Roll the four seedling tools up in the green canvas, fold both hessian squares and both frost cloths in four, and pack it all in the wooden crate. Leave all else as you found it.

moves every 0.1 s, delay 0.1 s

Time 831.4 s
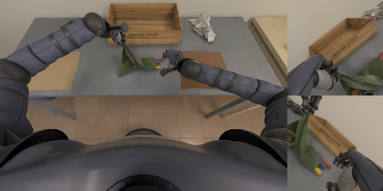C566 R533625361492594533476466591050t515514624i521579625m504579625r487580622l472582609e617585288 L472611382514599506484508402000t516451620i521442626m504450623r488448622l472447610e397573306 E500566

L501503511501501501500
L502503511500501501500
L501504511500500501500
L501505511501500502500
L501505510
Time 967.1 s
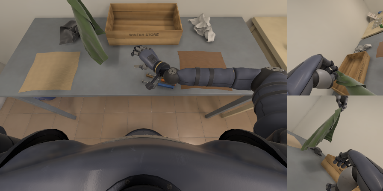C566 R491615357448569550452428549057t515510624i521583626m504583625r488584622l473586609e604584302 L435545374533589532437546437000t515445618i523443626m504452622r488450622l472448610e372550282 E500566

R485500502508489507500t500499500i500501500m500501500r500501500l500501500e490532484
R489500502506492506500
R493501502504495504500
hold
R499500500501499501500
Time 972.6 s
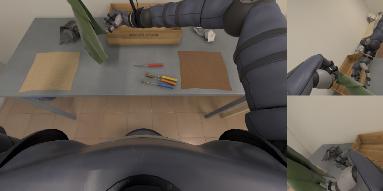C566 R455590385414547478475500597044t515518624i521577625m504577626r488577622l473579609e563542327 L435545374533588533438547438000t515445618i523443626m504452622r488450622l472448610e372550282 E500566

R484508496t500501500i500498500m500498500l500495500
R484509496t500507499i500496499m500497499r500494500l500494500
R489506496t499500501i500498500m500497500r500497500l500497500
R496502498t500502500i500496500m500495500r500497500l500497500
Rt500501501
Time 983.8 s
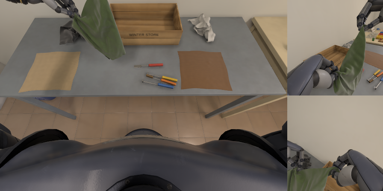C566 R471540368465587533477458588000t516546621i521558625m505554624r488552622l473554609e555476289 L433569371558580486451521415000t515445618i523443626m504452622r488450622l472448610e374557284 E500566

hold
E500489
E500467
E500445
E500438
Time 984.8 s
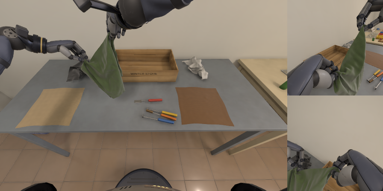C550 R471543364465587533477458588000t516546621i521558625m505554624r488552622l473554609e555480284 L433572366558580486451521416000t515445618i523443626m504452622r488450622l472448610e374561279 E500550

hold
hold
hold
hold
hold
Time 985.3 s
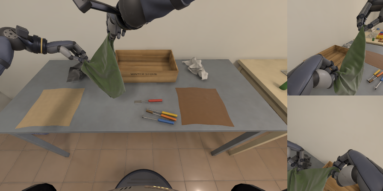C550 R471543364465587533477458588000t516546621i521558625m505554624r488552622l473554609e555480284 L433572366558580486451521416000t515445618i523443626m504452622r488450622l472448610e374561279 E500550

hold
hold
hold
hold
hold
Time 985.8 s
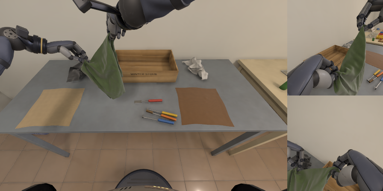C550 R471543364465587533477458588000t516546621i521558625m505554624r488552622l473554609e555480284 L433572366558580486451521416000t515445618i523443626m504452622r488450622l472448610e374561279 E500550

hold
hold
hold
hold
hold
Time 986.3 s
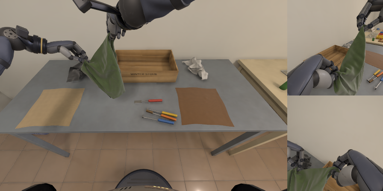C550 R471543364465587533477458588000t516546621i521558625m505554624r488552622l473554609e555480284 L433572366558580486451521416000t515445618i523443626m504452622r488450622l472448610e374561279 E500550

hold
hold
hold
hold
hold
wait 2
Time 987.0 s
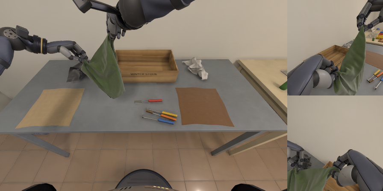C550 R471543364465587533477458588000t516546621i521558625m505554624r488552622l473554609e555480284 L433572366558580486451521416000t515445618i523443626m504452622r488450622l472448610e374561279 E500550

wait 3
L505505499497499497500
L511512499493497494500
L517519499490496492500
L520522498489495491500
L518520498490495491500
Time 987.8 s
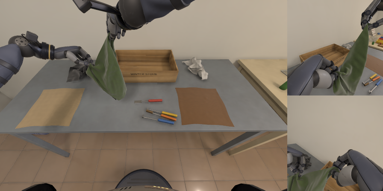C550 R471543364465587533477458588000t516546621i521558625m505554624r488552622l473554609e555480284 L439578366566572480456515411000t515445618i523443626m504452622r488450622l472448610e374564280 E500550

L514516498492496493500t505479486
L508509498496498496500t503487492i497518492m500501499r500498500l500498500
L503503499t501505502i498507497m500494502r500493500l500495500
Lt500521506i498497500m500488503r500492500l500490500
Lt500524506i498496500m500488503r500491500l500493500
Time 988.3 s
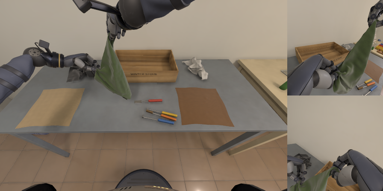C550 R471543364465587533477458588000t516546621i521558625m505554624r488552622l473554609e555480284 L444584365573564477462511408000t515447618i523442625m504450622r488444621l472443610e375567279 E500550

Lt500527507i498496500l500494500
Ll500496500
Lt500502501
Lt500501499i500496500m500496500r500496500l500495500
Lt500501499i500495500m500495500r500494500l500495500
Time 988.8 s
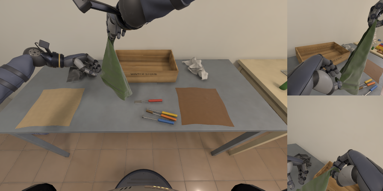C550 R471543364465587533477458588000t516546621i521558625m505554624r488552622l473554609e555480284 L444584365573564477462511408018t515471625i521438625m504438625r488438621l472435610e375567279 E500550

hold
Lr500498500
L500500500t500504500i500496500m500496500r500496500l501496500
L497502499499499499500t500504500i500496500m500495500r500496500l501496500
L492505498497498498500l500496500
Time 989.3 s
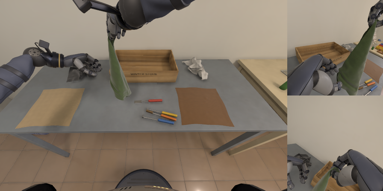C550 R471543364465587533477458588000t516546621i521558625m505554624r488552622l473554609e555480284 L444584365573564477462511408028t515474624i521432625m504432625r488431621l473429610e375567279 E500550

L484510497495497496500t500506500i500495500m500494500r500495500l500494500
L478513495494496495500t500504500i500496500m500496500r500496500l500496500
L474516494494495495500t500507500i500494500m500494500r500494500l500494499
L474517494493495494500t500504500i500497500m500497500r500497500l500497499e494500487
L478514495494496495500t500505500i500495500m500496500r500495500l500495500
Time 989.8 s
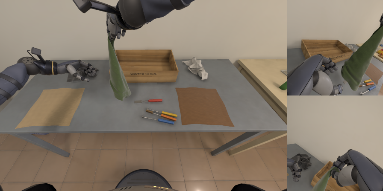C550 R471543364465587533477458588000t516546621i521558625m505554624r488552622l473554609e555480284 L432591362581554477471503404044t515483624i521424625m504423625r488423622l473421609e372569272 E500550

L485509497496497497500i500497500
L492505498498498498500
hold
hold
hold
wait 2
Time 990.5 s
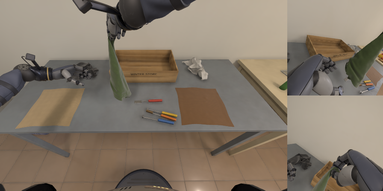C550 R471543364465587533477458588000t516546621i521558625m505554624r488552622l473554609e555480284 L428594361584550477474500403049t515485624i521421625m504421625r488420621l472418609e371569270 E500550

hold
hold
hold
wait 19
R500499500500496500500
R501499500501492500500e517507510
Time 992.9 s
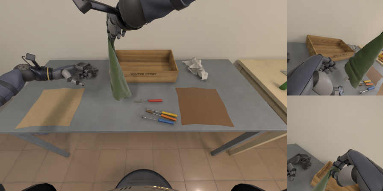C550 R471543364464588532475458587000t516546621i521558625m505554624r488552622l473554609e556480285 L428594361584550477474500403049t515485624i521421625m504421625r488420621l472418609e371569270 E500550

R502499500502488500500e526513517
R502499501503485501500
R502498501503484501500
R502498501502484500500
R500498501502483500500
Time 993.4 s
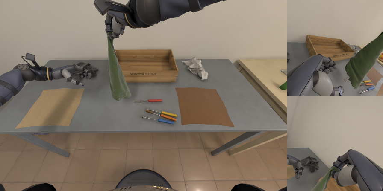C550 R471543363457586526455454577000t516546621i521558625m504554624r488552622l473554609e566485291 L428594361584550477474500403049t515485624i521421625m504421625r488420621l472418609e371569270 E500550

R499498500503483501500
R501499501503483501500
R502498502502483501500
R501498501502483500500
R500498500503482500500i499486495e500510510
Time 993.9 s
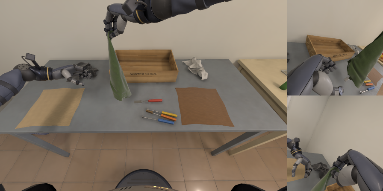C550 R471542364449585515433450556000t515546621i521557625m504554624r488552622l473554609e568488294 L428594361584550477474500403049t515485624i521421625m504421625r488420621l472418609e371569270 E500550

R500498501503482501500e504515515
R501498502502483501500r500499500e504517516
R501498502502483500500i499485494l500499500e502518517
R501499501502483500500t503518491
R500498500503483501500e498521517
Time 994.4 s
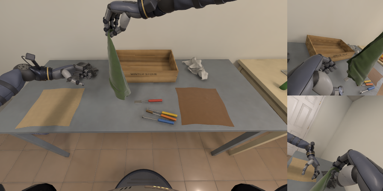C550 R471541364446584500418448525000t515546621i521557625m504554624r488551622l473553609e568497303 L428594361584550477474500403049t515485624i521421625m504421625r488420621l472418609e371569270 E500550

R499498500503483501500m500494498e497524518
R500498502502484500500e493523518
R500499502502484500500
R500499501502485500500e488524515
R500499500502487500500
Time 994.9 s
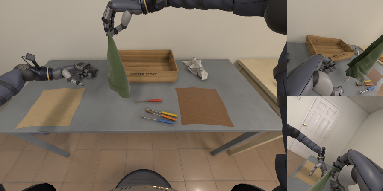C550 R471540364448585487415447496000t515546621i521557625m504554624r488551622l473553609e564510312 L428594361584550477474500403049t515485624i521421625m504421625r488420621l472418609e371569270 E500550

R500499500501490501500
R500499499501493501500e491512507
hold
R500500500500499500500
hold
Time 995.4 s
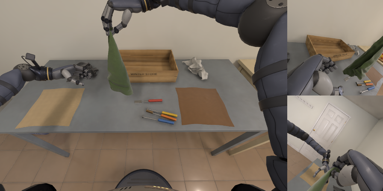C550 R471540364449584483417447486000t515546621i521557625m504554624r488551622l473553609e560515315 L428594361584550477474500403049t515485624i521421625m504421625r488420621l472418609e371569270 E500550

L500500500
hold
hold
R501499500
hold
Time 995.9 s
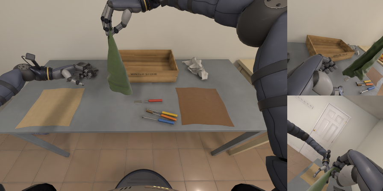C550 R471540364449584483417447486000t515546621i521557625m504554624r488551622l473553609e560515315 L428594361584550477474500403049t515485624i521421625m504421625r488420621l472418609e371569270 E500550

hold
hold
hold
hold
hold
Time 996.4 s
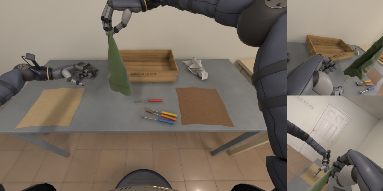C550 R471539364449584483417447486000t515546621i521557625m504554624r488551622l473553609e560515315 L428594361584550477474500403049t515485624i521421625m504421625r488420621l472418609e371569270 E500550

hold
hold
hold
hold
hold
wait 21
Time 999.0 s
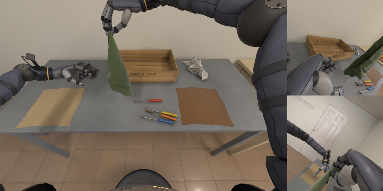C550 R471539364449584483417447486000t515546621i521557625m504554624r488551622l473553609e560515315 L428594361584550477474500403049t515485624i521421625m504421625r488420621l472418609e371569270 E500550

hold
hold
hold
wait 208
R500500496501497500500 L502500496500501500500l500501500
R501500492503494501500 L504500493t500499500i500501500r500501500
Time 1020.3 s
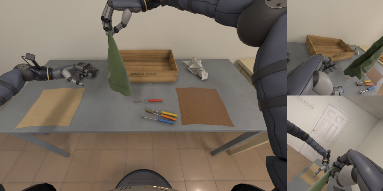C550 R471539364449584483417447485000t515546621i521557625m504554625r488551622l473553609e560515315 L428594361584550477474500404049t515485624i521421625m504421625r488420621l472418609e371569270 E500550

R501500489504490502500 L506500489500502500500
R502499486505487503500 L507499486r500502500l500501500
R501500485505487503500 L508499486499502499500t501494500i500503500m500501500r500501500
R501500485506487502500 L508500486499502499500t500499500i500501500m500499500r500501500l500502500
R501500485506486502500 L508500486500502499500t500495500i500503500m500502500l500501500
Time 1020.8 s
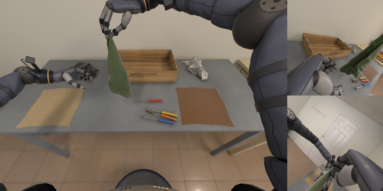C550 R472539356450584480426446461000t515546621i521557625m504554625r488551622l473553609e559517316 L432594353583549474470499405044t515482624i521423625m504421625r488422622l472420609e369568265 E500550

R501500485505486502500 L508499485500502499500t500501500i500501500m500499500r500501500l500501500
R501500485505486503500 L508500485500502500500m500502500r500501500l500501500
R502500485505487503500 L507500486500502500500t500501500m500502500r500502500
R502500485505487502500 L508500486500503499500l500501500
R501500485506486502500 L508499486m500502500l500501500
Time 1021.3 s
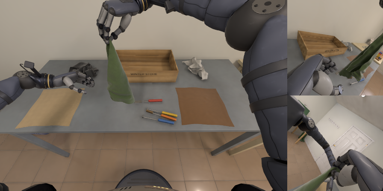C550 R473539348451584476440448440000t514547621i521557625m504554625r488551622l473553609e556518316 L436594346583548471467500406043t515482624i521425625m504423625r488423622l472421609e368566261 E500550

R501500485506486502500 L508500485499502500500t500496499i500503499m500501500l500501500
R501500485505487502500 L508500486499502499500t500499500i500501500m500501500r500501500l500501500
R501500486505488502500 L507500487500502499500t500495500i500503500m500501500
R501500487504489502500 L507500488500502500500t500501500i500499500m500499500r500501500l500501500
R501499490503492502500 L505500491t500501500m500501500
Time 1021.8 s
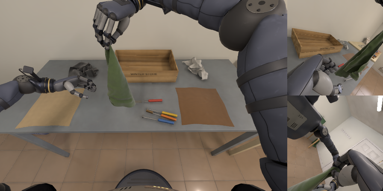C550 R473540340454585473459453422000t514547621i521557625m504554625r488551622l473553609e553518316 L440594338582547467463500407038t515479624i521427625m504425625r488425622l472422609e366564257 E500550

R501500493502494501500 L503500494500501500500i500499500
L502500497
R500500499500499500500
hold
hold
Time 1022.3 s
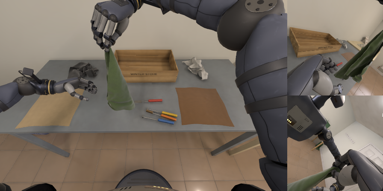C550 R474540338455585472466455418000t514547621i521556625m504554625r488551622l473553609e551518316 L441594336582547466462500407039t515480624i521426625m504426625r488425622l472423609e366563256 E500550

hold
hold
hold
hold
hold
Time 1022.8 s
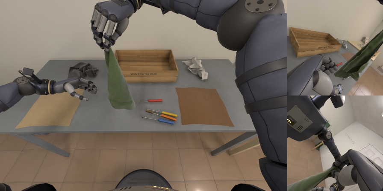C550 R474540338455585472466455418000t514547621i521556625m504554625r488551622l473553609e551518316 L441594336582547466462500407039t515480624i521426625m504426625r488425622l472423609e366563256 E500550

hold
hold
hold
hold
hold
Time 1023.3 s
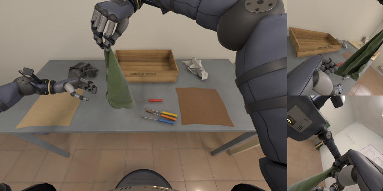C550 R474540338455585472466455418000t514547621i521556625m504554625r488551622l473553609e551518316 L441594336582547466462500407039t515480624i521426625m504426625r488425622l472423609e366563256 E500550

hold
hold
hold
hold
hold
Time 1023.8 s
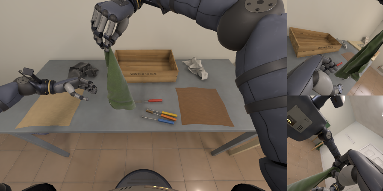C550 R474540338455585472466455418000t514547621i521556625m504554625r488551622l473553609e551518316 L441594336582547466462500407039t515480624i521426625m504426625r488425622l472423609e366563256 E500550

hold
hold
hold
hold
hold
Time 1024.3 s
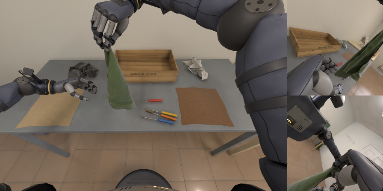C550 R474540338455585472466455418000t514547621i521556625m504554625r488551622l473553609e551518316 L441594336582547466462500407039t515480624i521426625m504426625r488425622l472423609e366563256 E500550

hold
hold
hold
hold
hold
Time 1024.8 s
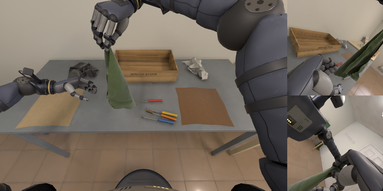C550 R474540338455585472466455418000t514547621i521556625m504554625r488551622l473553609e551518316 L441594336582547466462500407039t515480624i521426625m504426625r488425622l472423609e366563256 E500550

hold
hold
hold
hold
hold
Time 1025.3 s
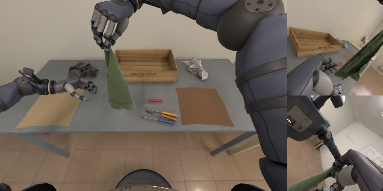C550 R474540338455585472466455418000t514547621i521556625m504554625r488551622l473553609e551518316 L441594336582547466462500407039t515480624i521426625m504426625r488425622l472423609e366563256 E500550

hold
hold
hold
hold
hold
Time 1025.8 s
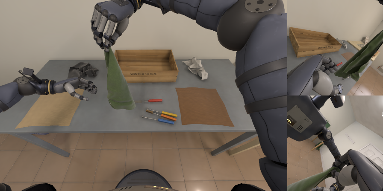C550 R474540338455585472466455418000t514547621i521556625m504554625r488551622l473553609e551518316 L441594336582547466462500407039t515480624i521426625m504426625r488425622l472423609e366563256 E500550

hold
hold
hold
hold
hold
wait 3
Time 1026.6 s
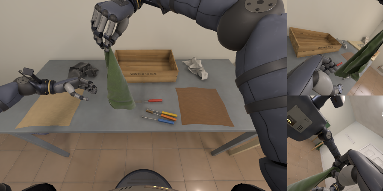C550 R474540338455585472466455418000t514547621i521556625m504554625r488551622l473553609e551518316 L441594336582547466462500407039t515480624i521426625m504426625r488425622l472423609e366563256 E500550

hold
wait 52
L506499499500504500500r500501500l500501500
L513498499500508500500m500499500r500502500l500502500
L520498500501512501500t500493499i500503500m500501500e508510522
L524497500501515502500t500498500i500502500m500502500r500502500l500502500
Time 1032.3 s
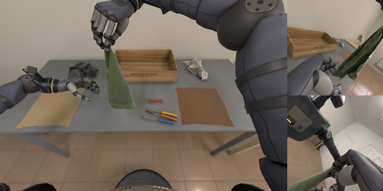C550 R474540338455585472466455418000t514547621i521556625m504554625r488551622l473553609e551518316 L445593336578547460454500411039t515480624i521426625m504426625r488426622l472424609e367566259 E500550

L524496500501515502500t501490498i500505499m500503499
L521497499501513501500t500501500i500501500m500502500
L516498499501510500500t500496500i500503500
L512498499500507500500t499505502i500499501
L506499499500504501500t500503501
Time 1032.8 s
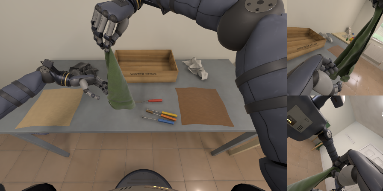C550 R474540338455585472466455418000t514547621i521556625m504554625r488551622l473553609e551518316 L456592335566549443434500425029t515474624i521431625m504428625r488428622l472426609e373572272 E500550

hold
hold
hold
hold
hold
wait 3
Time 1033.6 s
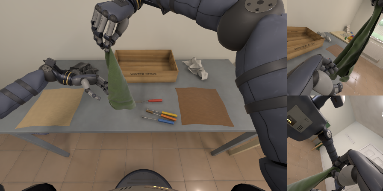C550 R474540338455585472466455418000t514547621i521556625m504554625r488551622l473553609e551518316 L456592335564550442433500426033t515477624i521429626m504429625r488428622l472426609e374572274 E500550

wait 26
L505503496
L509507492i500501500m500499501r500501500l500502500
L512510488t500499500m500501501
L513510487t500498500i500502500m500503500r500503500l500503500
L510508490t500494499i500504499m500502499r500507500l500506500
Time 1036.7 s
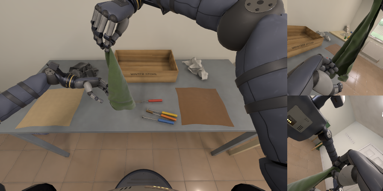C550 R474540338455585472466455418000t514547621i521556625m504554625r488551622l473553609e551518316 L460595331564550441433500426033t515477624i521430626m504428626r488429622l472427609e374573273 E500550

L505505495t500499500i500501500m500501500r500502500l500502500
L502501498m500501500r500499500l501499500
hold
L500500500
Lt500497500i500503500m500503500r500503500l500502500
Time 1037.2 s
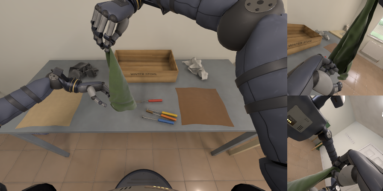C550 R474540338455585472466455418000t514547621i521556625m504554625r488551622l473553609e551518316 L463597329564550442433500426029t515475624i521432626m504431625r488431622l473429609e373574272 E500550

Lt500494499i500504499m500502500r500506500l500506500
Lt500498500i500502500m500502500r500502500l500502500
Lt500493498i500504499m500502499r500505500l500505500
Lt500499500i500502500m500503500r500503500l500503500
Lt500498500i500504500m500504500
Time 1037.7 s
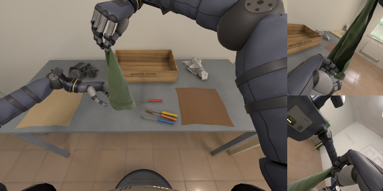C550 R474540338455585472466455418000t514547621i521556625m504554625r488551622l473553609e551518316 L463597329564550442433500426021t515470624i521435625m504434625r488435622l473433609e373574272 E500550

Lt500499501m500504500
Lt500495499i500502499m500501499r500503500l500503500
Lt500499500i500501500m500501500r500501500l500500499
Lt500496499i500503500m500501500r500505500l500505500
Lt501488496i500508498m500504499
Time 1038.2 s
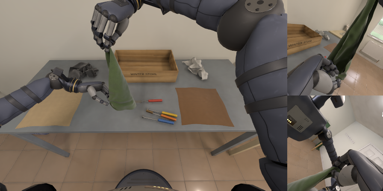C550 R474540338455585472466455418000t514547621i521556625m504554625r488551622l473553609e551518316 L463597329564550442433500426012t515466623i521439625m504438624r488440622l473438609e373574272 E500550

Lt500499500i500501500m499500500r500502500l500502500
Lt500495499i500502499m500502500r500501500l500502500
Lt499504503i500499501m500503501l500499500
Lt500503501i500499500m500499500r500502500l500502500
Lt501493498i500504499m500502499r500503500l500503500
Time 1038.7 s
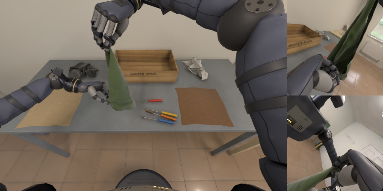C550 R474540338455585472466455418000t514547621i521557625m504554625r488551622l473553609e551518316 L463597329564550442433500426003t515460623i521444624m504441625r488443622l472441609e373574272 E500550

Lt502481493i499511497m500505498r500503500l500504500
Lt502479491i499512496m500507498
Lt502485493
Li500511495r500502500l500501500
Lt503487494i500512495m501503499l500501500
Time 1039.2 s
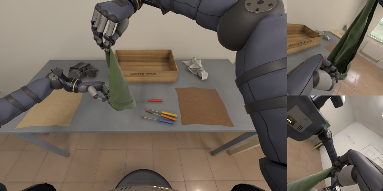C550 R474540338455585472466455418000t514547621i521556625m504554625r488551622l473553609e551518316 L463597329564550442433500426000t515453620i520445624m504446623r488447622l472445609e373574272 E500550

Lt500505504i500502501m500501502r500505500l500505500
Lr500505500l500505500
Lt500503503i500504500m500502501
Lt501497501i500506499m500504500
Li500506499m500505500
